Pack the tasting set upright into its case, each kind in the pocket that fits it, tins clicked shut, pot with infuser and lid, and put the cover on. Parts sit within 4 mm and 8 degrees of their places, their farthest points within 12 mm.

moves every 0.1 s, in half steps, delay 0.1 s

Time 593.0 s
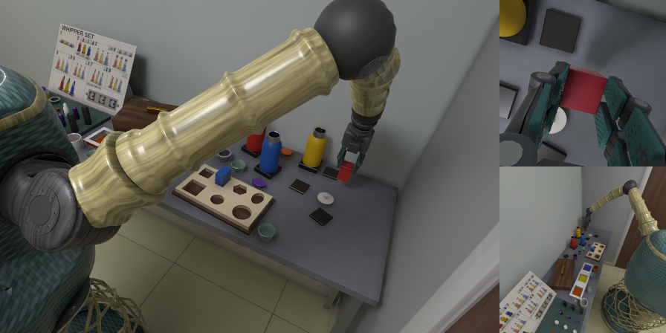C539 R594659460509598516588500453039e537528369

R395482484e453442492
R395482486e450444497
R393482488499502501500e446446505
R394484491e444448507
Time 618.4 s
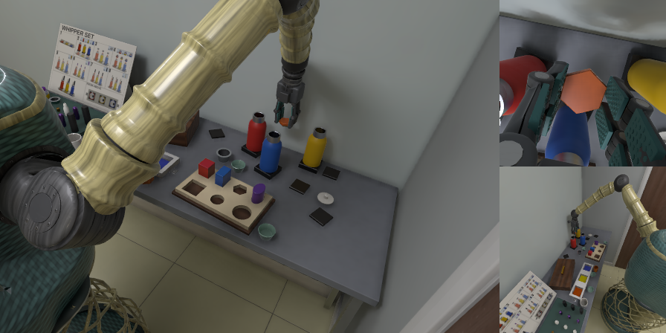C539 R544644501505600508586500449041e514518401

R414456463499470501500
R410472462500466500500
R403482461499466501500e487470455
R401490459499464501500e490476461
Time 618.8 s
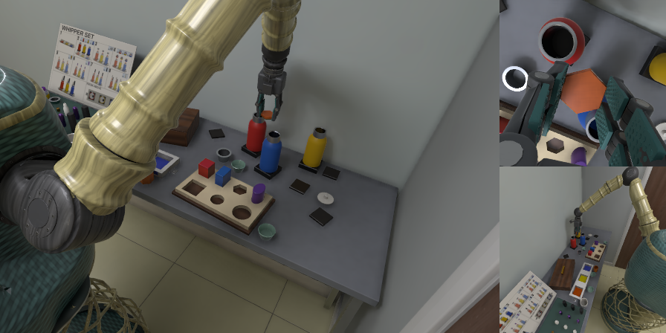C539 R525636492503600509596500472041e509509390

R403496461499464501500e490478466
R403500461499464501500e492482471
R401504459500464500500e492484473
R404508459500464500500
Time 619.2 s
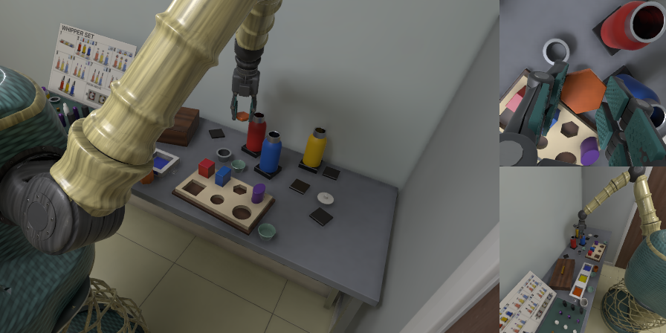C539 R503636483501600509600499499041e506504383

R401510459499464501500
R403514461499466501500
R404516459499464501500
R404518459499464501500e493496499
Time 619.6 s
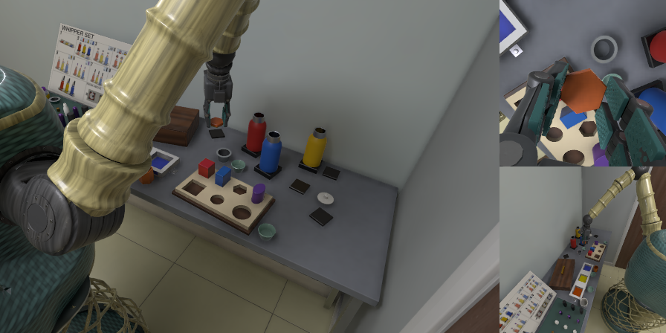C539 R482639474498600509597499526041e502501381

R405522461500464500500e490498507
R405526461500464500500
R405528461499464501500
R405530463500466503500
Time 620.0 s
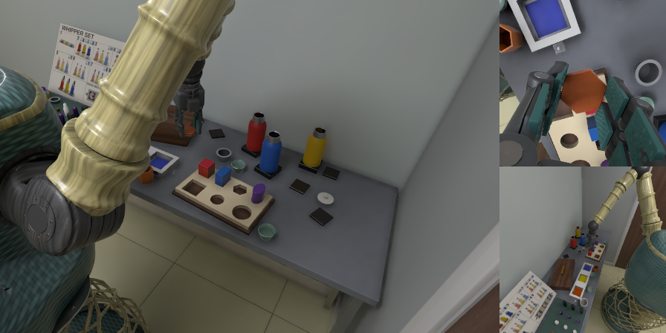C539 R461644465497600508586499551041e498499385

R407534462500466503500
R408538461499470501500
R411540463499476501500e449498554
R423542469499484501500e442498556
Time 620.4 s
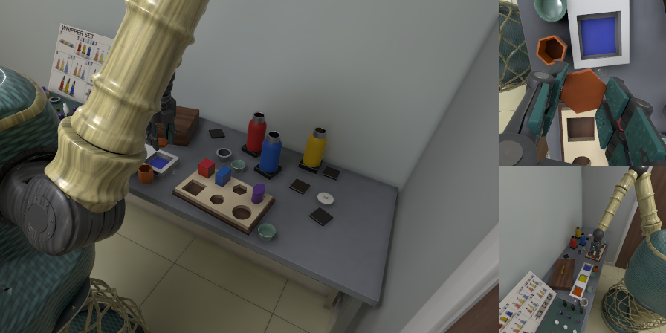C539 R442653456495600506572500569041e487498395

R438544475500492503500e435498554
R463538484e448502544
R483528492e468504531
R494516497500500500500e485504516
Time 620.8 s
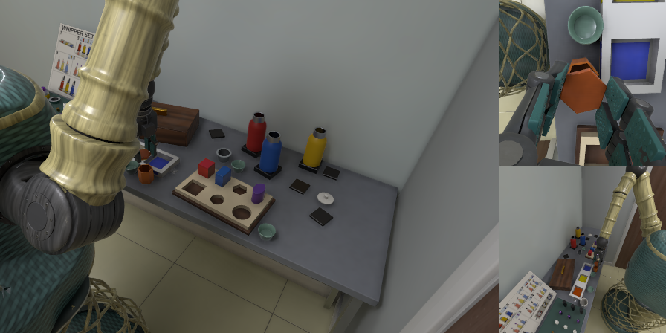C539 R433661452494600506570500572041e475498405

Re496502504
hold
hold
R501510501500502500500
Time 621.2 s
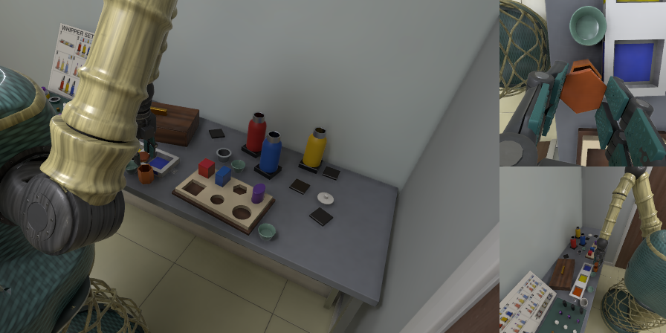C539 R433661452494600506570500572041e475498405

R504524501500504500500
R503536503500506500500
R501542501500506500500
R500536500500504500500
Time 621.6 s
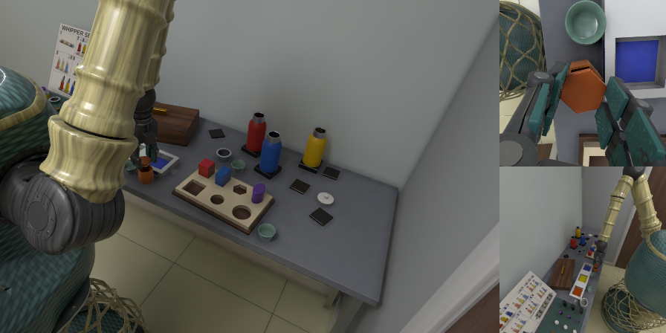C539 R433669452494600506572500569041e467500413

R500526500
R500520500
R500520500
R500520500
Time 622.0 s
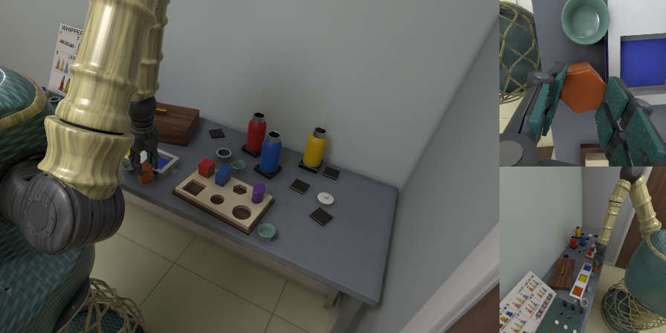C539 R433673453494600507573500568042e461502418

R500522500
R500524500
hold
hold
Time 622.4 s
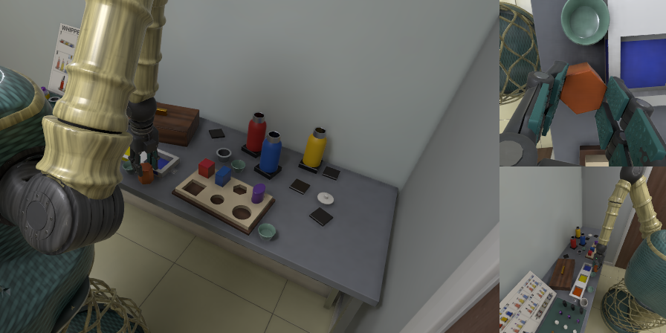C539 R434673453494600507573499568042e460502418

R500516500
R500506500
R500492500
R500476500
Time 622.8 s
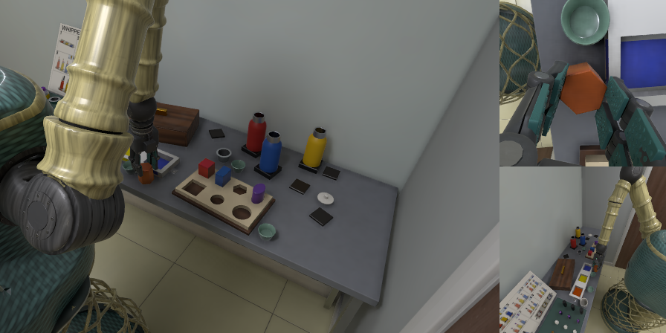C539 R433673453494600507573500568041e461502417

R501470499
R501478499
R499490501
hold
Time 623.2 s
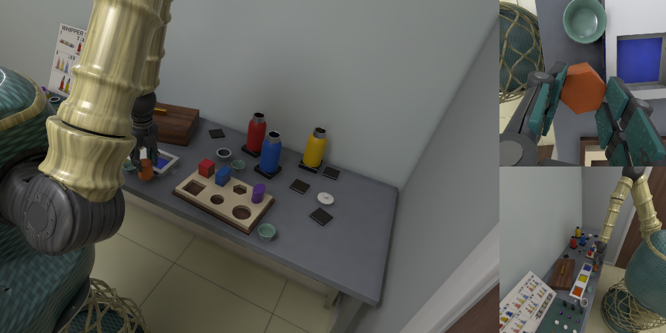C539 R434668453494600507573500568041e467500412

hold
hold
R508490497
R518480498
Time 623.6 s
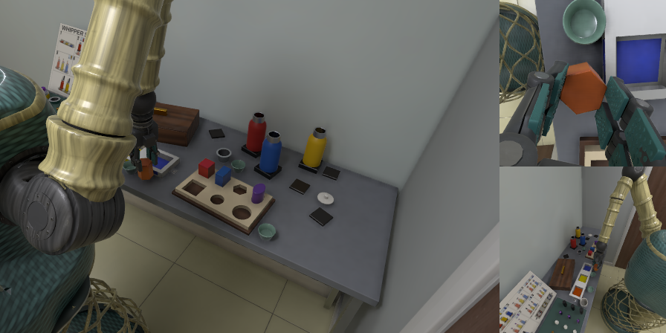C539 R434668452494600506573500568041e468499411

R537470496
R556462493500496500500
R575456491500492500500
R585452489501490499500e621512403
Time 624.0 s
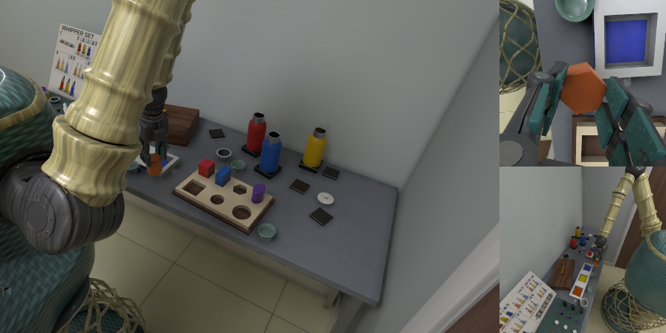C539 R446659451493600506571500571041e487499397

R590452489500490497500e615518394
R594456487499490499500e603524393
R596462488499488499500e592530399
R599470488500488497500e580534405
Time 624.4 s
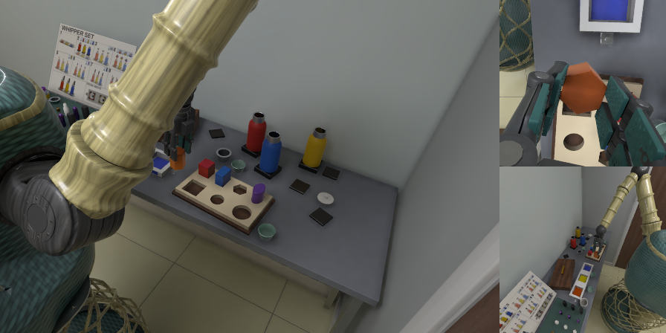C539 R466650448492600506564501577041e512505373

R602478488500490497500e571538413
R603486487500490497500
R603496487500488497500
R601506488500488497500
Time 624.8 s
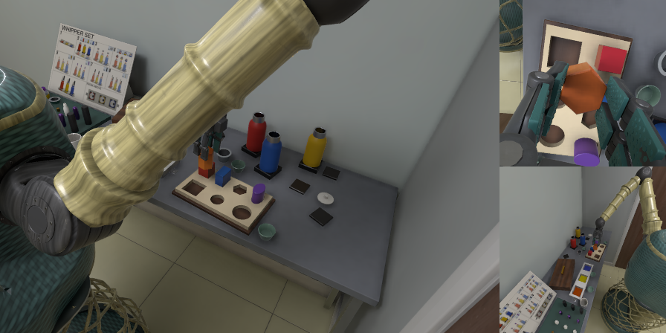C539 R488647445491599505557500582041e527514354

R601520488499490499500e548548455
R593534489499490499500e544548467
R573548492500494497500e534538490
R548554496e523528511
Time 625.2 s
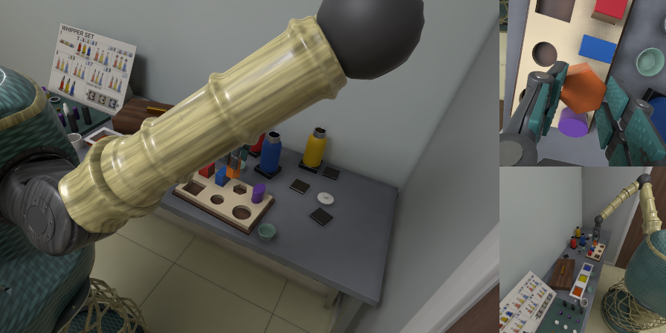C539 R508654443491599505551501586041e538525346

R523546499e512516519
R507532501
R500514500
hold
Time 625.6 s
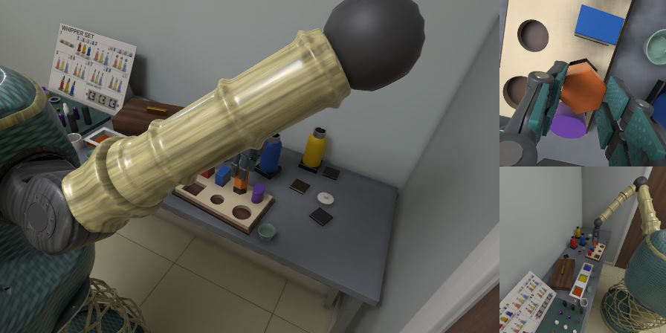C539 R511661443492600505551500586041e540528350

hold
R500498500
R500500500
R500508500
R500518503
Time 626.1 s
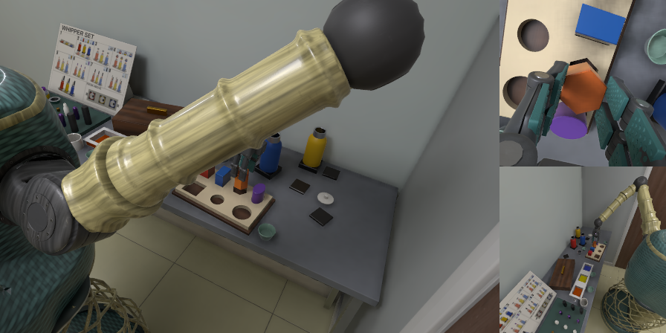C539 R511661442492600505551500586041e540528350

R500522503500498500500
R499524501
R499522499
R500518500
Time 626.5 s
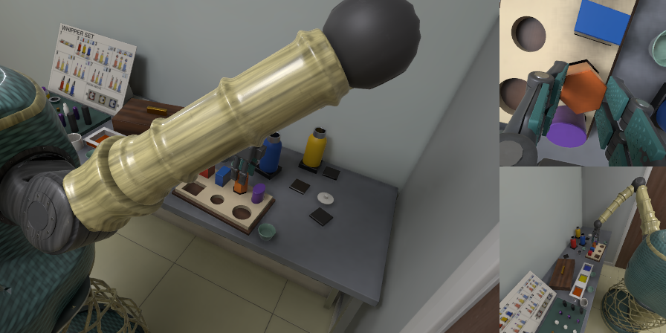C539 R511667443492600504551501586041e540529354

R500516500
R499514501
hold
hold
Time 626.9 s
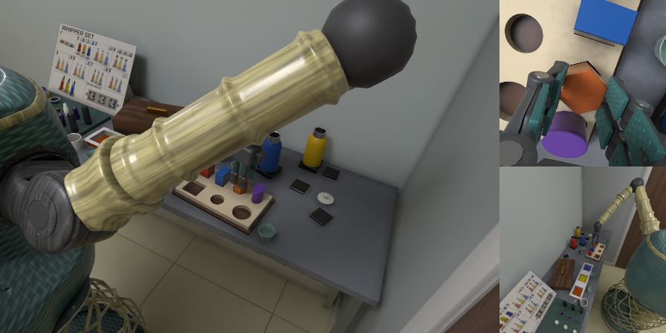C539 R511670443492600504551500586041e541530356

hold
hold
R500500500500500500530
hold
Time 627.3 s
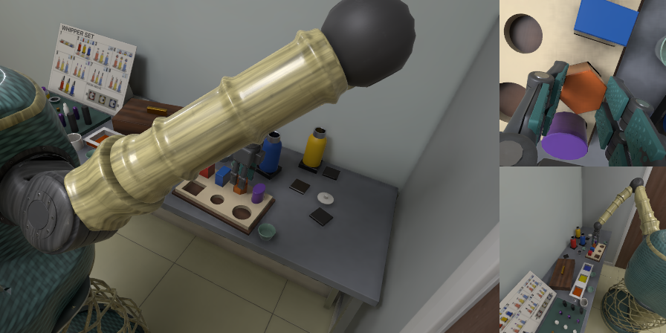C539 R511670443492600505551500586045e541530356

hold
hold
hold
hold
R500494500
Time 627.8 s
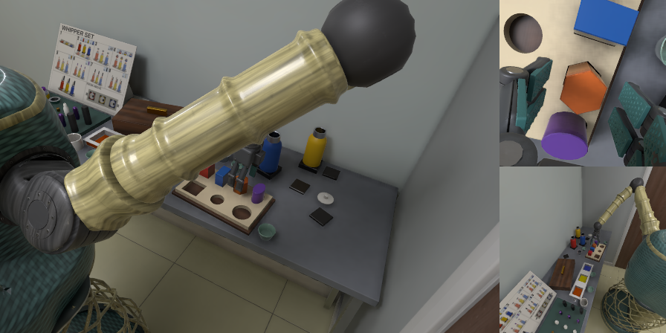C539 R511670443492600505551500586072e541530356

R503484500e504504481
R513472504
R531462510
R553458517499502499500
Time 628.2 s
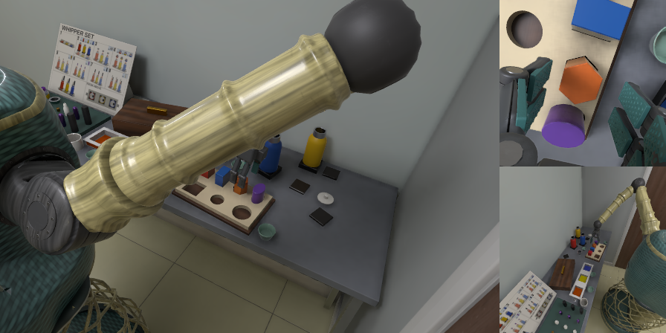C539 R515664444492600505551500586072e541530351

R571460520497502497500
R584468524497502494500e508510488
R591480528497504494500
R594498528497504494500
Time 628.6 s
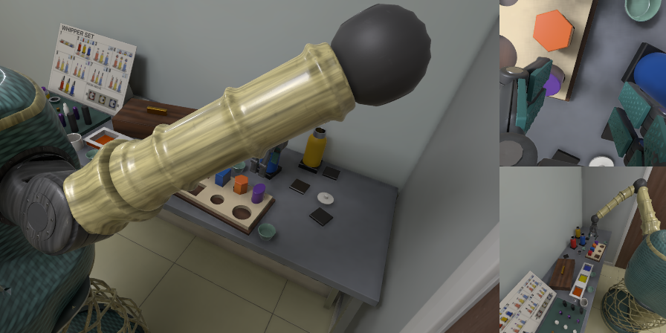C539 R533657449494600503552501585072e543532348

R593516527497502494500
R590530527496502493500e517526535
R584542524497504492500
R574548523
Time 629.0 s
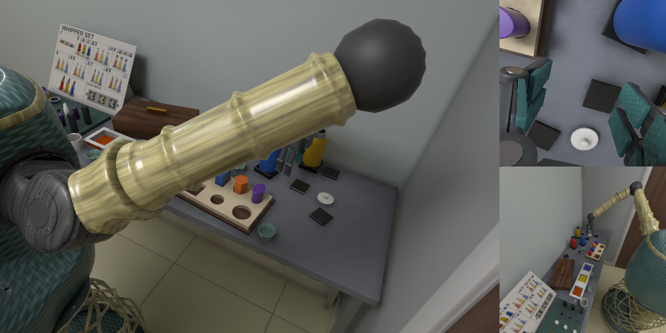C539 R553663455498600500554501584072e547538355

R561546519498502496500
R543540513
R521532506
R506518503
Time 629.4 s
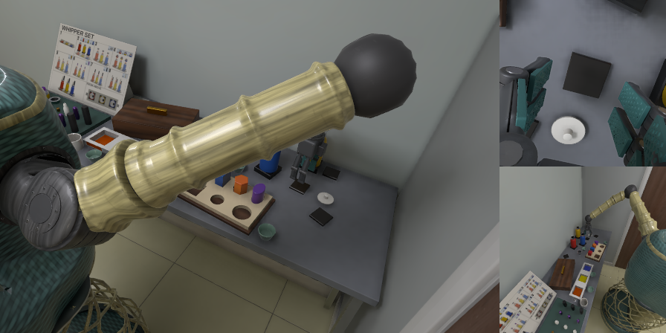C539 R563672458499600499555501583072e549544362

R501506501
hold
hold
hold
R497508500
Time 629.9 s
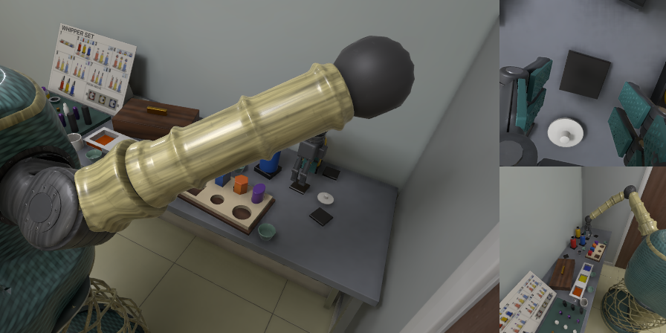C539 R564673459499600500555501583072e549544362

R497518503e506512505
R499532504501498499500
R500542503
R497538500
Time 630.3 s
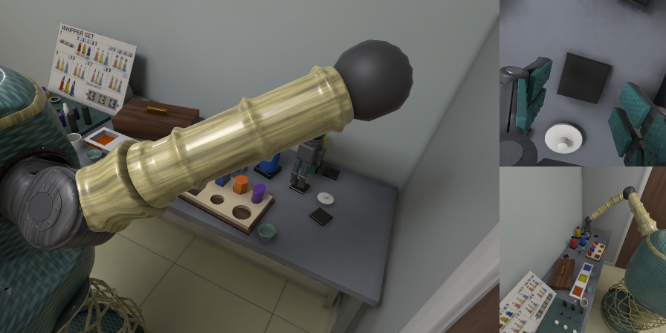C539 R564679459500600500554500584072e551548365

R497528500
R499520501
R500516500
R500508500
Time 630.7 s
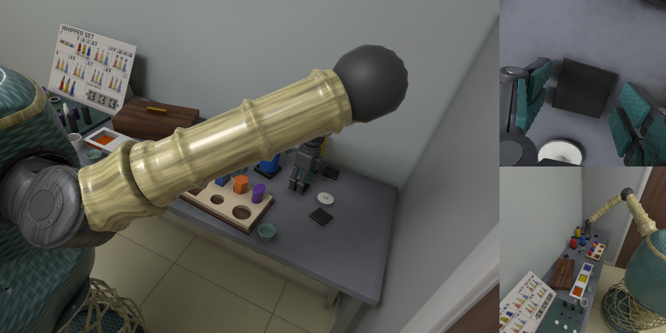C539 R563685459500600500554500584072e551550368

hold
R497498500
hold
hold
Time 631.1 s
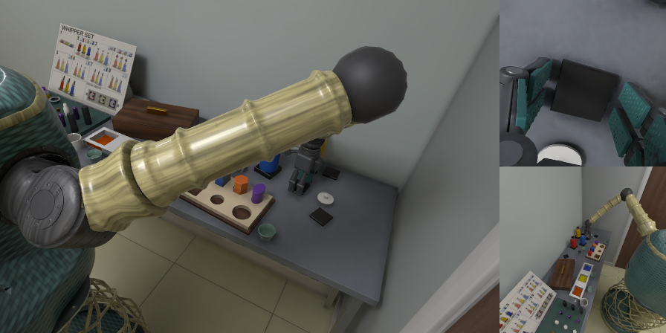C539 R563686459500600500554500584072e551550368

hold
R500498500500500500472
hold
hold
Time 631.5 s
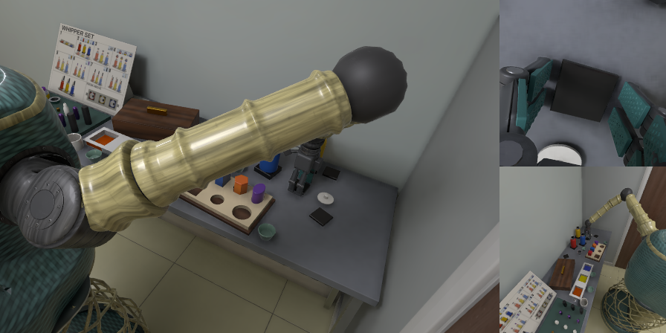C539 R564686459500600500554500584056e551550368

R497500500
hold
hold
R500494500
R500482500
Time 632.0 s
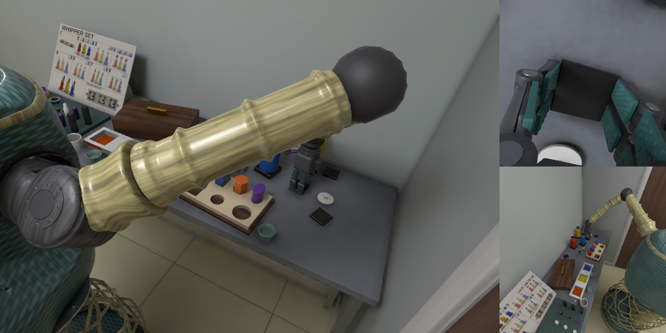C539 R563686459500600500554500584055e551549368

R496462499e495486482
R487440496e491474472
R470428491e485462467
R448424482e479452461
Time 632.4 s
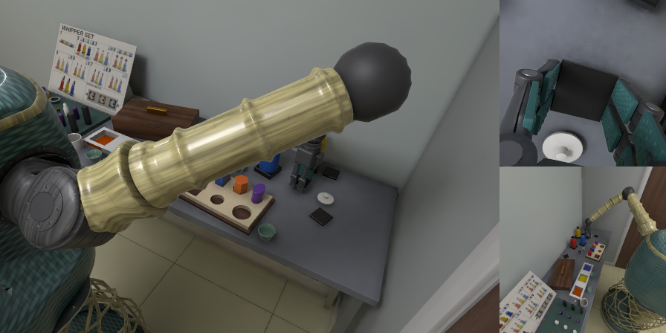C539 R562676458500600501554499584055e549544362

R428432474e475450460
R414450469e473454467
R406470466499498501500e474458475
R403482466e475462482
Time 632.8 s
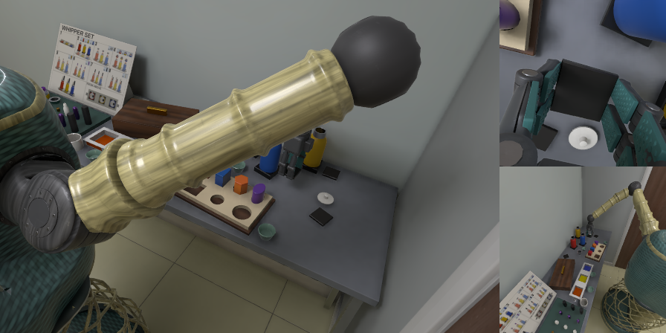C539 R546663452501600501554499584055e543533354

R401492465499498501500e477466489
R400500464499498501500e477468498
R398502465499498501500e473468505
R397502467e472468512
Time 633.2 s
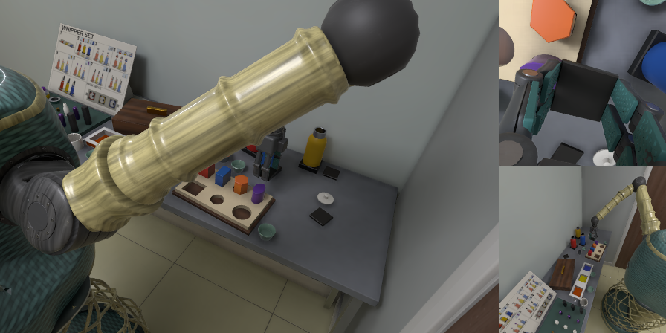C539 R524661444501600500553499585055e537525353

R397502472500498503500
R396502476
R395502484499498501500
R392502492499498501500e461470556
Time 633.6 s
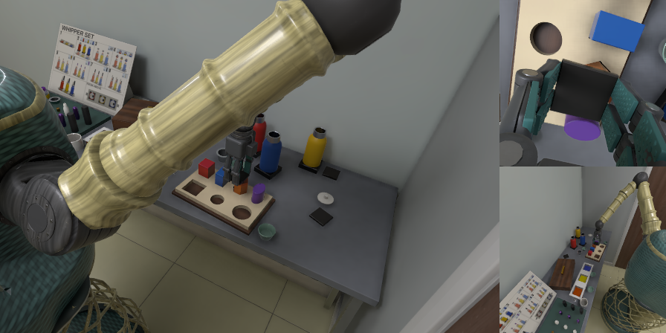C539 R502662438501600500552499585055e528516361

R394506505
R397514519500498503500
R413530525
R437550520e466508600
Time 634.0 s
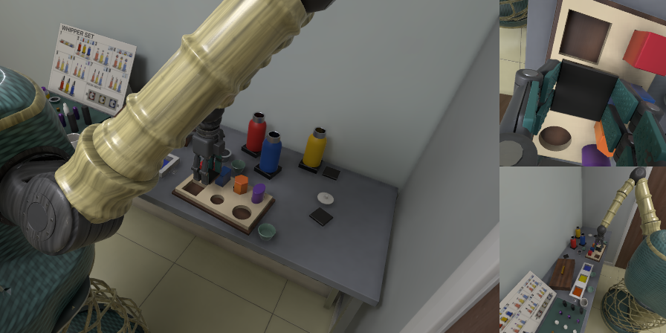C539 R480664439501600500551500586055e517511381

R464554512e481518581
R487544505502500504500e488516554
R497526503e494510530
R499508501500500500500e498504511
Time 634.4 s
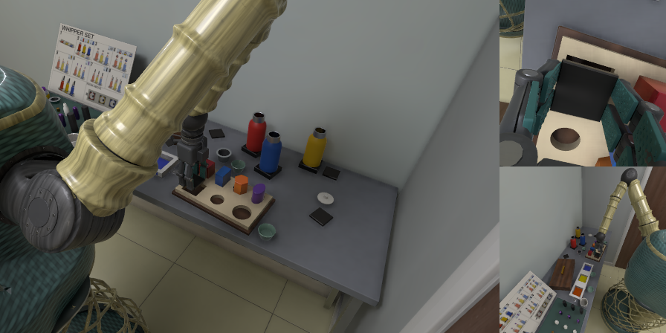C539 R473674441500600500551501586055e513514394

R499500501
hold
hold
R504504501
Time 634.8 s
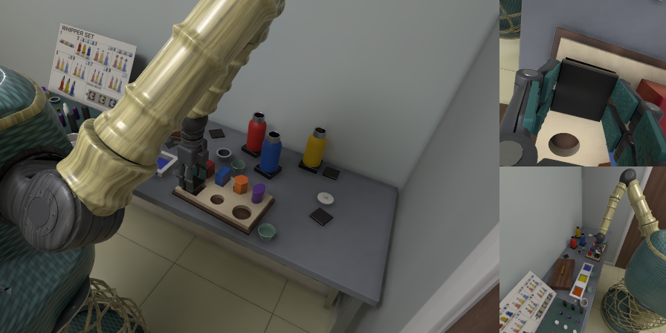C539 R473675442500600500551500586055e513514394

R507510501500502500500
R506514500
R501518499
R499518499
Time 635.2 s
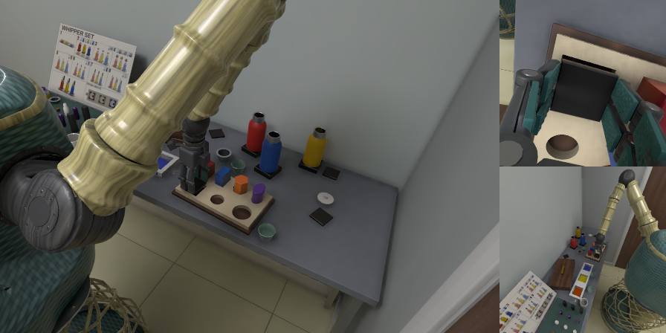C539 R474678442500600500552500586055e513515397

R497514500
R500508500
hold
hold
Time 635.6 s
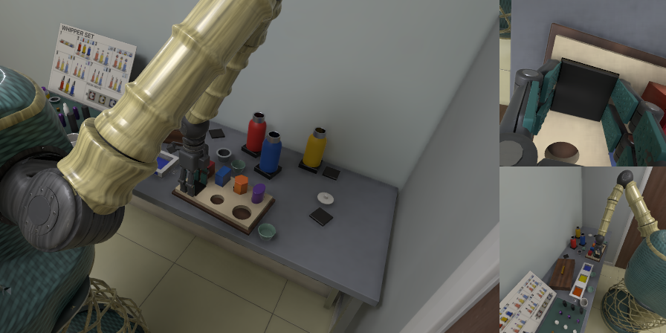C539 R474680442500600499552501586055e512516400

R500502500501500501513
hold
hold
hold
